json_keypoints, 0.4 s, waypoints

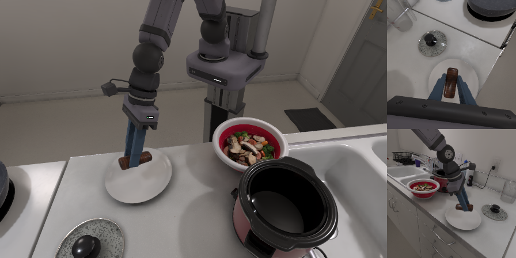R 597 85 89, 44 1 -90, -32 -93 -17, 34. Camera 776 443 537, -58 -44 -68, -60 80 -1
{"arm": {"points": [543.3, 83.3, 196.6, 605.4, 110.2, 93.9, 588.0, 59.9, 84.4]}}

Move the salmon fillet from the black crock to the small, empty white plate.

{"arm": {"points": [563.0, 99.8, 160.6, 607.6, 111.5, 46.7, 588.2, 62.2, 46.4]}}
